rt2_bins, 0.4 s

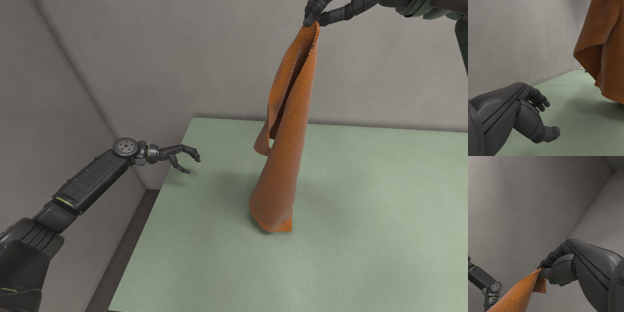R 471 -73 1326, 4 74 -67, 12 66 74, 0, tips 13 37 104, 19 42 106, 4 42 106, -11 38 102, -23 40 92. L 536 191 906, -17 -69 -70, -77 53 -34, 38, tips 13 -14 104, 18 -65 105, 3 -65 105, -10 -65 102, -23 -67 92. Base. Head 6 46. Camera 134 8 1382, 69 7 -72, 10 -100 0

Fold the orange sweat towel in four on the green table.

0 118 138 128 122 128 143 255 128 128 128 128 128 128 128 128 128 128 128 128 128 128 128 123 127 132 129 141 112 134 128 128 128 128 128 128 128 128 128 128 128 128 128 128 128 128 128 128 128 128
